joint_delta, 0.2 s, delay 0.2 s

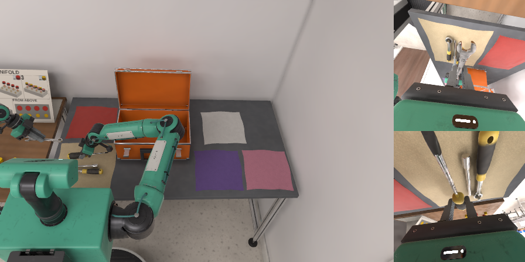R joints 97 17 -112 100 -80 37 -13, 535 100 73, 1 53 -85, -100 0 -1, 27. L joints 91 67 -86 109 119 -72 128, 533 258 203, -2 -58 -82, 100 -2 -1, 13. Torso joints 640. Base. Camera -331 -364 1329, 64 -8 -77, -3 -100 8

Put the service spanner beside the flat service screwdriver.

R493499496496494496499473 L500500500500500500500487 B500500500
